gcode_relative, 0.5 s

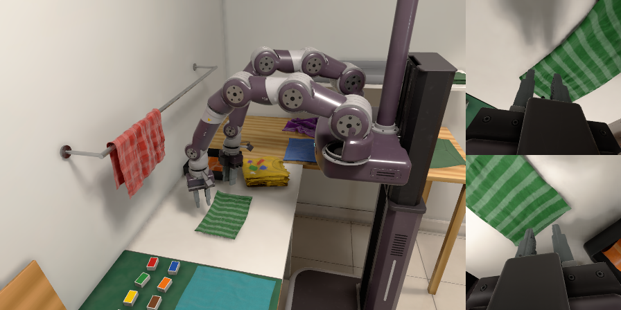R 482 -15 843, 8 11 -99, 85 -53 1, 29. L 536 149 842, -1 0 -100, -85 -53 0, 29. Base. Camera 128 1053 1565, 26 -84 -48, -96 -27 -5

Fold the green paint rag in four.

T1 G91 G1 X-26.6 Y0.7 Z-1.4 A3.1 B-2.3 C-15.4 S29.0
T2 G91 G1 X-6.2 Y-41.3 Z-1.9 A0.6 B-0.4 C16.4 S28.8
